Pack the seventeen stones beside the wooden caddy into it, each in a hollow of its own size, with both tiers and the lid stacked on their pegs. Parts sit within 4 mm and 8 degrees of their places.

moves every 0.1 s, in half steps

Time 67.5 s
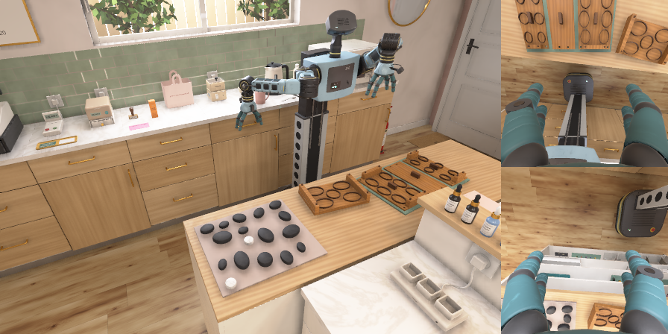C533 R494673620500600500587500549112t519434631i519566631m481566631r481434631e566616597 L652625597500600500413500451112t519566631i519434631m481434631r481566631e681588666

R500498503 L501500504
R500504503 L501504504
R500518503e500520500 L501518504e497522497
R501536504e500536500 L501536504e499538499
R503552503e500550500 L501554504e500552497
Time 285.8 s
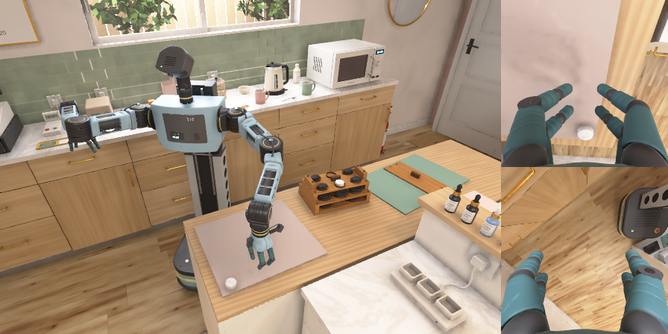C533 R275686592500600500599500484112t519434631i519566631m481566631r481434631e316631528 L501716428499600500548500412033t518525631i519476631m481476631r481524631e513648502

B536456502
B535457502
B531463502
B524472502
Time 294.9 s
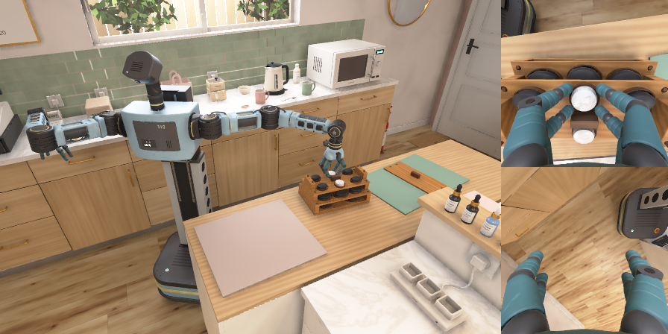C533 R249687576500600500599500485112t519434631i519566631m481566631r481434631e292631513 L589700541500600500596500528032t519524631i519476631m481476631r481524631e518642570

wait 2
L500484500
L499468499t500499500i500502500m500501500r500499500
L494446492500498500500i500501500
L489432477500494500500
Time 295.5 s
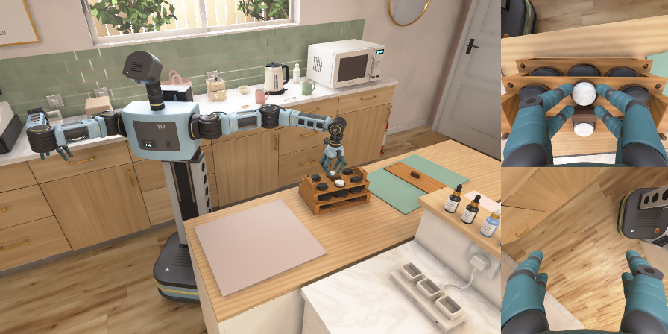C533 R249687576500600500599500485112t519434631i519566631m481566631r481434631e292631513 L589696541500600500596500528030t519523631i519477631m481477631r481523631e518640570

L478440445500486500500
L467456411500480500500e506488480
L458474386500474500500e511500469
L455480380499472501500
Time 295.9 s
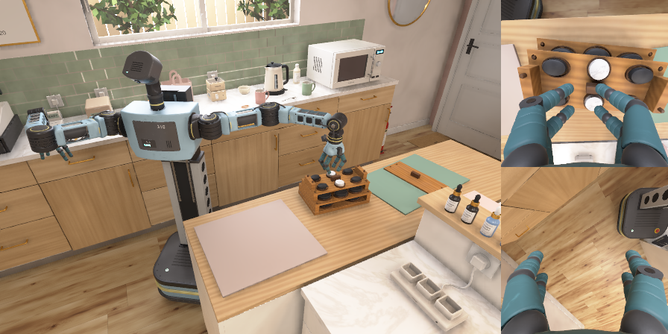C533 R249687576500600500599500485112t519434631i519566631m481566631r481434631e292631513 L585688528501600500593499538029t519523631i519477631m481477631r481523631e519637567

L462484396499474501500
L468488421499480501500
L480492452499488501500
L488494475499494501500
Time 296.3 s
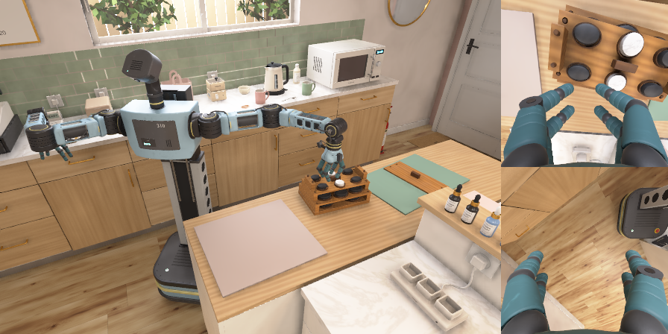C533 R249687576500600500599500485112t519434631i519566631m481566631r481434631e292630513 L580685512500600500587500549029t519523631i519477631m481477631r481523631e521636561

hold
hold
hold
hold
B498503500
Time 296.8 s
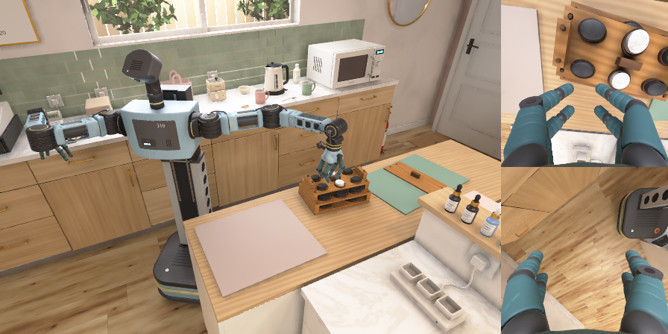C533 R249687576500600500599500485112t519434631i519566631m481566631r481434631e292630513 L579685511500600500587500550029t519523631i519477631m481477631r481523631e521636560

B494509500
B490517500
B485523500
B481529500
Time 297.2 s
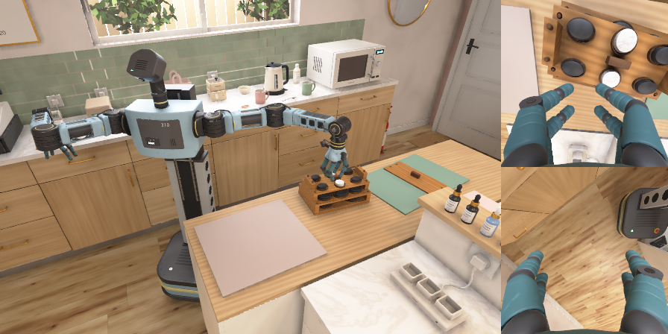C533 R255687579500600500599500485112t519434631i519566631m481566631r481434631e299630516 L585685514500600500587500550029t519523631i519477631m481477631r481523631e528636563

L504504501500500500500 B477535500
B474541500
B471546501
B469550501
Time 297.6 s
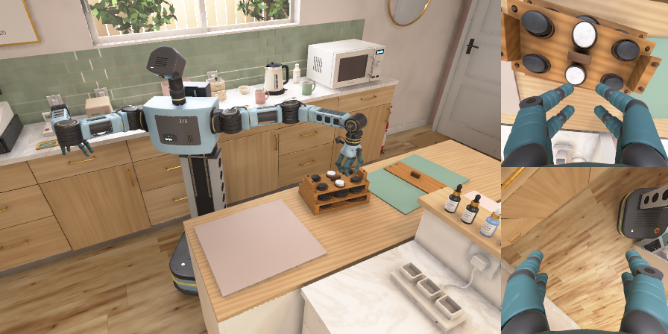C533 R274687587500600500599500485112t519434631i519566631m481566631r481434631e317630524 L604685522500600500586500550029t519523631i519477631m481477631r481523631e546636572

B466553500
B464556500
B462559500
B462560501
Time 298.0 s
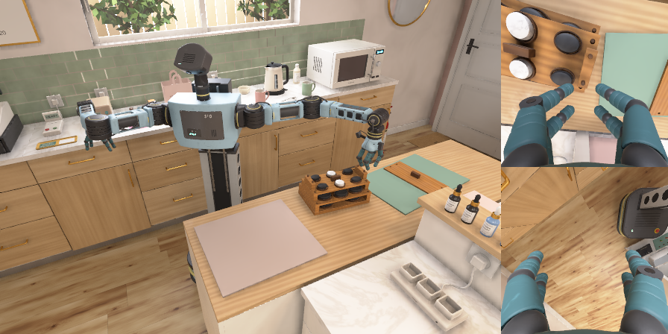C533 R300687598500600500599500485112t519434631i519566631m481566631r481434631e343630535 L630685534500600500586500550029t519523631i519477631m481477631r481523631e572636583

B461561500
B461561500
L499498501 B462560500
B463558501
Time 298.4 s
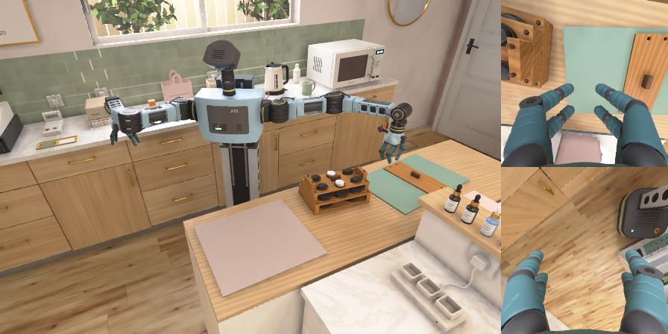C533 R329686611500600500599500485112t519434631i519566631m481566631r481434631e372630548 L659685547500600500586500550029t519523631i519477631m481477631r481523631e601636596

B464555501
B467552500
B469549500
B472544500
